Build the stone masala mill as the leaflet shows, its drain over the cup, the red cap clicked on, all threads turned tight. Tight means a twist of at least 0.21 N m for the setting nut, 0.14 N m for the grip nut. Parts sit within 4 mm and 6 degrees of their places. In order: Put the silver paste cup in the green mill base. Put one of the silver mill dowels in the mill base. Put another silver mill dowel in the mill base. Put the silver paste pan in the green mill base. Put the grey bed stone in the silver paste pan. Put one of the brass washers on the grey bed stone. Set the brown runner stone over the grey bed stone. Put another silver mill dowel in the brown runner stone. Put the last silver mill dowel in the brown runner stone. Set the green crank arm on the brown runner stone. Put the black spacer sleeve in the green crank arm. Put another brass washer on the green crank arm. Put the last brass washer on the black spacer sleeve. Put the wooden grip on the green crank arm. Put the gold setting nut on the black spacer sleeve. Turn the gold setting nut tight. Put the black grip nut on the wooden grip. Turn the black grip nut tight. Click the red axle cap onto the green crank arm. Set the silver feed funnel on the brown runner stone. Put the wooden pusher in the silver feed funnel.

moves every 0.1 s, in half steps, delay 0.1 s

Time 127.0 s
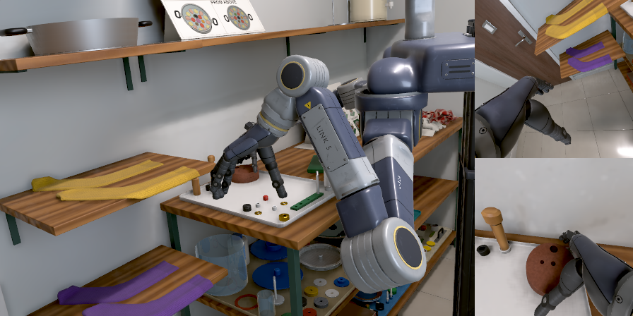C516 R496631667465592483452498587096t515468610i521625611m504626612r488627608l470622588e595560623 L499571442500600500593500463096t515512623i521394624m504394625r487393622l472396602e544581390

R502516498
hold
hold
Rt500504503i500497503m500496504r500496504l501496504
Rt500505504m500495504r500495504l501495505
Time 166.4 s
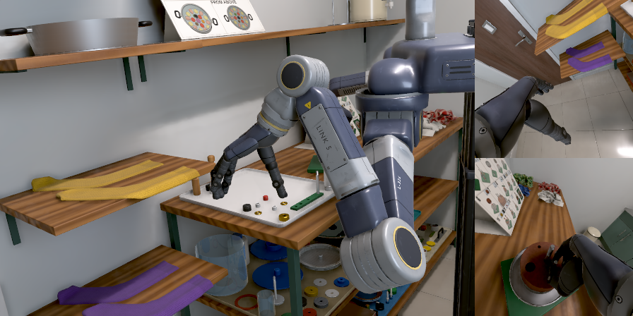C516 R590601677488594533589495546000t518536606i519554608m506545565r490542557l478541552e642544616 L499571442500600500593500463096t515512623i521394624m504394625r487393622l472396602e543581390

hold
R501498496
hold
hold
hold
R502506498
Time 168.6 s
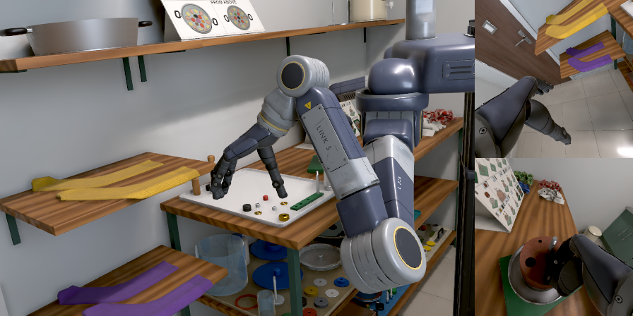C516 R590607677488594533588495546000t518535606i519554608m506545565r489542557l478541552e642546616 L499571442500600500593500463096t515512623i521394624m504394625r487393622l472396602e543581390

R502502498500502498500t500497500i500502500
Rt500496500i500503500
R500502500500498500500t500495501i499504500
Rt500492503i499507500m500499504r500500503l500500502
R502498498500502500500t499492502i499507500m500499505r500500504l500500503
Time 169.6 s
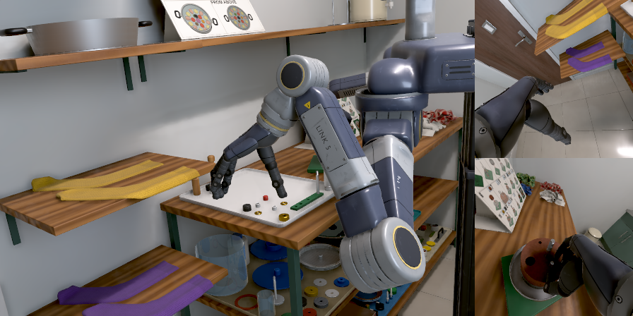C516 R587602672487594532586495552016t517524607i517566608m506544573r490542562l478540557e642544616 L499571442500600500593500463096t515512623i521394624m504394625r487393622l472396602e543581390

R410508439500472502500m500500501r500500502e460502519
R400514445500474502500e445510524
R400516449498474500500r500499501
R399518453498474500500
R396518455500474502500r500499501e425516521
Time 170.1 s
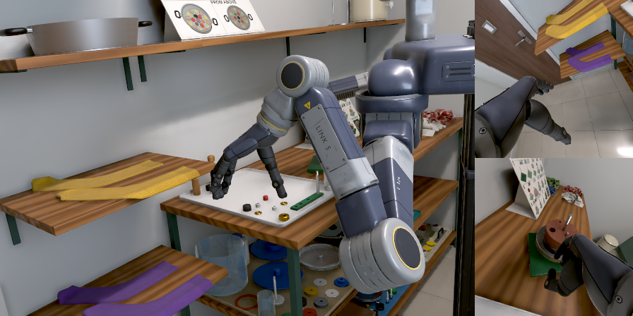C516 R558606655478594526568496573011t518528606i517566608m506544574r490541565l479539560e627547622 L499571442501600500593500463096t515512623i521394624m504394625r487393622l472396602e543581390

R396518457500476502500e420512516
R396518459498476502500e415512511
R395520461498476502500
R395520463500474502500
R393520464500476502500e418514495
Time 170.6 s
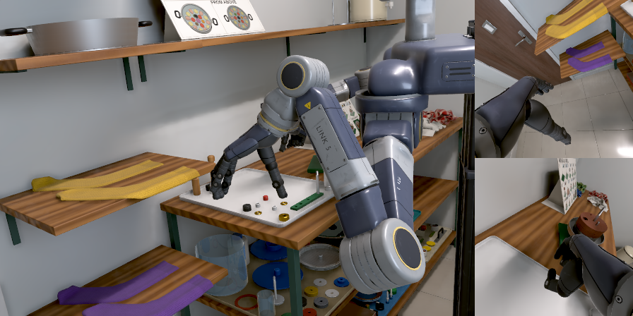C516 R528611644472594519549497587011t518528606i517566608m506544574r490541566l479539560e604551625 L499571442500600500593500463096t515512623i521394624m504394625r487393622l472396602e543581390

R395520464500476502500e413514488
R394522466498476502500e416516483
R392522468498476502500e420514479
R391522472500476502500e420516473
R393522474500476502500e423518468
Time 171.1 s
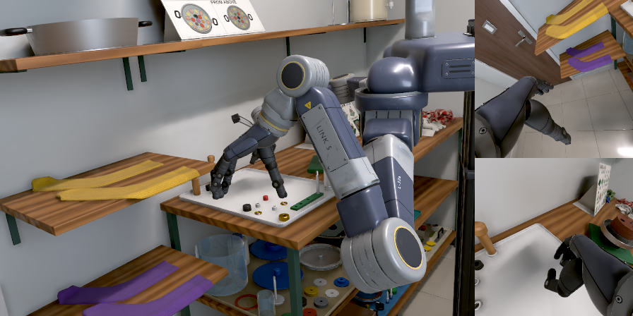C516 R497618635468594511529499596011t518528606i517566608m506544574r490541566l479539560e580555619 L499571442501600500593500463096t515512623i521394624m504394625r487393622l472396602e543582390

R392524478500474502500e422518461
R393526483500474502500e423520455
R402524492500476502500e433518455
R414524503500480502500e440520452
R441520512500488502500e454518461
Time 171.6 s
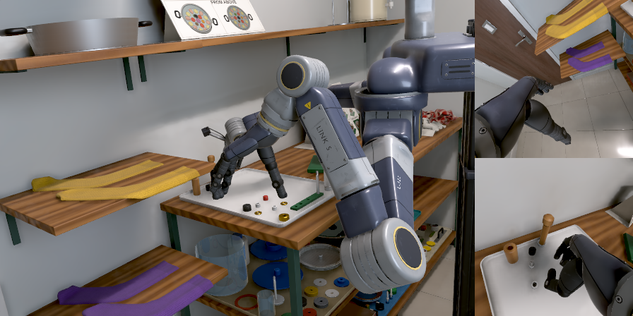C516 R471625630467594503508500600011t518528606i518566608m506544574r490541566l479539560e561560607 L499571442500600500593500463096t515512623i521394624m504394625r487393622l472396602e543581390

R466514518500494502500
R487506514
hold
R504498503
hold
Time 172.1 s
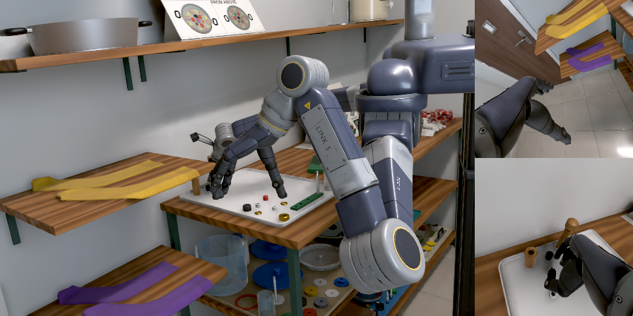C516 R463627633466594501504500600011t518528606i518566608m506544574r490541566l479539560e557562604 L499571442500600500593500463096t515512623i521394624m504394625r487393622l472396602e543581390

R502502502
R504514503
R504526501
R504530501
R504528501
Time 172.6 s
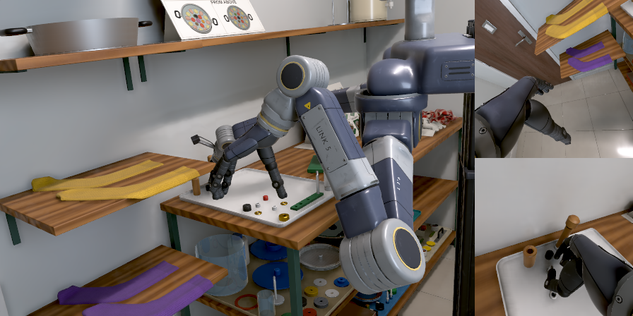C516 R464631633466594501504500600011t518528606i517566608m506544574r490541566l479539560e557564603 L499571442500600500593500463096t515512623i521394624m504394625r487393622l472396602e543581390

R504526503
R504522501
R504514499
hold
hold
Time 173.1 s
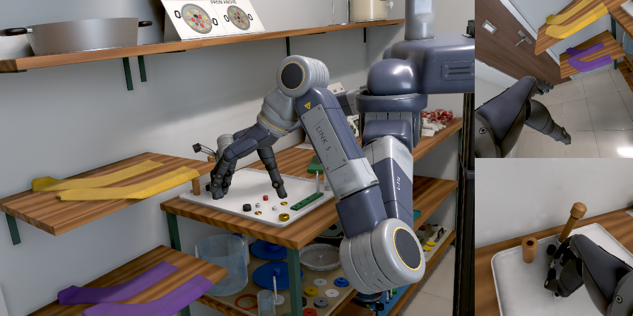C516 R464637633466594501504500600011t518528606i517566608m506544574r490541566l479539560e556567601 L499571442500600500593500463096t515512623i521394624m504394625r487393622l472396602e543581390

Rt500504500i501495500
R502498500t500505500
Ri501495500
Ri500495500
Rt500501500i500495500
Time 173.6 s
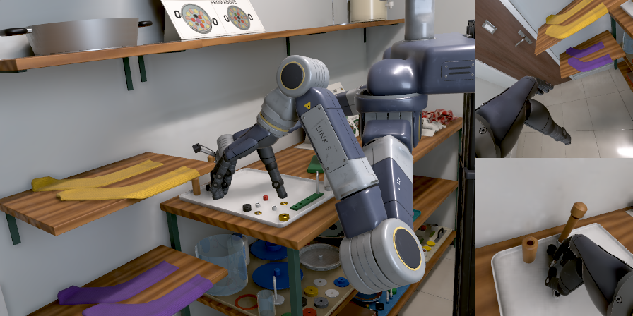C516 R464637633466594501504500600003t518533606i518559608m506544574r490541566l479539560e556567601 L499571442500600500593500463096t515512623i521394624m504394625r487393622l472396602e543581390

Rt500502500i500495500
Rt500503500i501495500
Rt500503500i501495499
Rt500499499i500499499
Rt500502498i500497498m500500499r500500499l500500499
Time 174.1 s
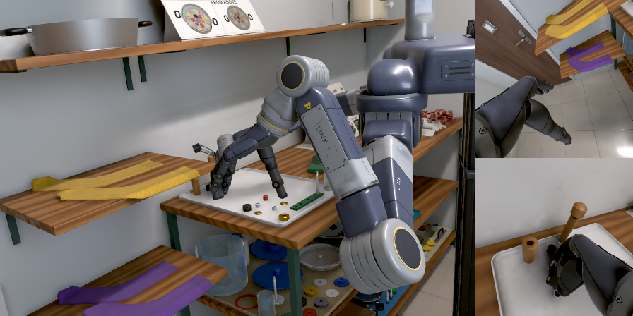C516 R464637634466594501504500600000t518534607i519554609m506544574r490541566l479539560e556567601 L499571442500600500593500463096t515512623i521394624m504394625r487393622l472396602e543581390

Rt500503498m500500497r500500497l500500497
Rt501504498i501496498l501500497
Rm500500497r500500497
Ri501496498m500500497r500500497l501501498
Rm500500497l500500498
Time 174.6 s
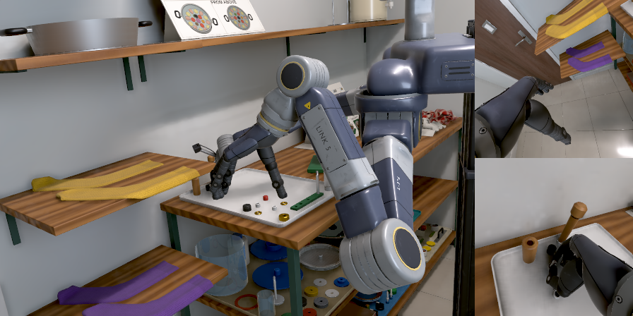C516 R464637634466594501504500600000t518535606i519554608m506544570r490540561l479539556e556567601 L499571442500600500593500463096t515512623i521394624m504394625r487393622l472396602e543581390

R502496498t500504499m500500497r500500497l500500498
R502482500m500500497r500501497l500500498
R508464503
R525454509500494500500m500501498l500501499e528468536
R545452520502490500500e551466552
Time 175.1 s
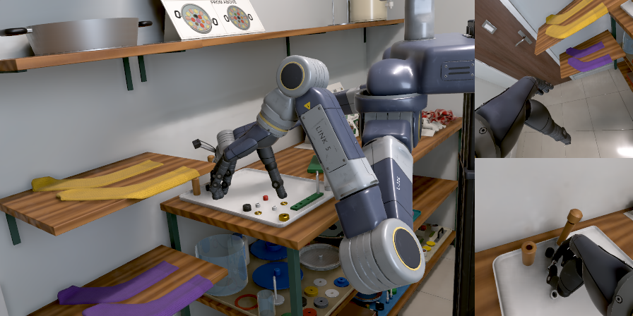C516 R466631634466594501502500600000t517535606i519554608m506544566r490541558l478540553e560563606 L499571442501600500593500463096t515512623i521394624m504394625r487393622l472396602e543581390

R569448533502486500500
R588444542500482500500
R597442546500480500500
R601442547500480500500e620464546
R601442547500482500500e616458533
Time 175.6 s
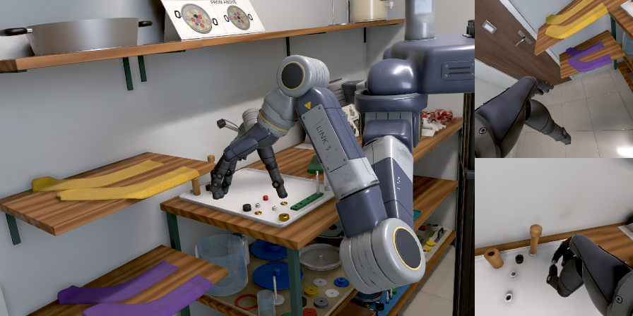C516 R489616645466594497486498599000t517536606i519554608m506545565r490541558l478541553e588554622 L499571442501600500593500463096t515512623i521394624m504394625r487393622l472396602e543581390

R601446547500482500500e614464521
R603448547500482500500e614470511
R603448547500482500500e610472498
R603452547500482500500e606476489
R603452547500482502500e599476481
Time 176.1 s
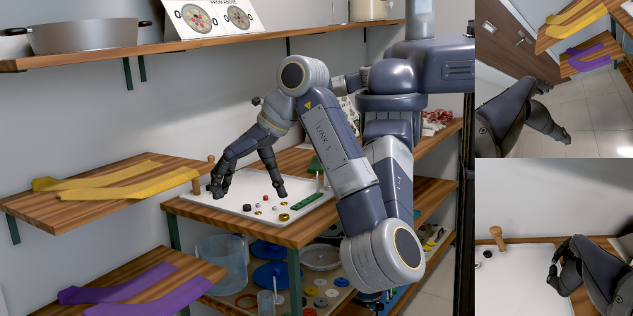C516 R517602658467594492470497595000t517536606i519554608m506545565r490541558l478541553e620546624 L499571442500600500593500463096t515512623i521394624m504394625r487393622l472396602e543581390

R605454548500484500500
R605454548500482500500
R607458550500482500500
R607462550502482500500
R607466548502482500500
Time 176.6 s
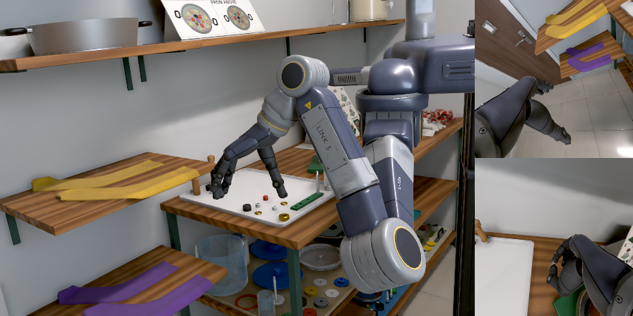C516 R546590672468594487455496589000t517536606i519554608m506545565r490541558l478541553e643545615 L499571442500600500593500463096t515512623i521394624m504394625r487393622l472396602e543581390

R609470548500482500500e541520477
R611474551500480500500e528518483
R611482551502480500500e516524489
R611496549502480500500e507524493
R607508548502480500500e496516501
